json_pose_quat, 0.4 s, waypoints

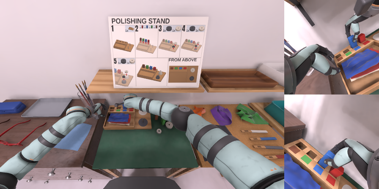R 612 133 86, 9 26 -96, 99 11 12, 14, tips 14 24 104, 16 51 106, 5 51 105. L 517 253 114, 17 -27 -95, -99 -5 -16, 37, tips 13 -15 105, 18 -64 105, 3 -64 106. Base. Head 0 37. Camera 142 2 641, 72 0 -70, 0 -100 0
{"right": {"position": [0.612, 0.133, 0.086], "rotation": [0.055, -0.656, -0.741, -0.128], "gripper": 0.014, "thumb": [0.014, 0.024, 0.104], "index": [0.016, 0.051, 0.106], "middle": [0.005, 0.051, 0.105]}, "left": {"position": [0.517, 0.253, 0.114], "rotation": [0.038, 0.708, -0.687, 0.159], "gripper": 0.037, "thumb": [0.013, -0.015, 0.105], "index": [0.018, -0.064, 0.105], "middle": [0.003, -0.064, 0.106]}, "base": [0.000, 0.000, 0.000], "head": [-0.002, 0.650]}

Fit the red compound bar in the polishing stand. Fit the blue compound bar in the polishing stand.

{"right": {"position": [0.611, 0.134, 0.083], "gripper": 0.000, "thumb": [0.016, 0.048, 0.095], "index": [0.017, 0.033, 0.098], "middle": [0.005, 0.047, 0.103]}, "left": {"thumb": [0.012, -0.015, 0.105]}}
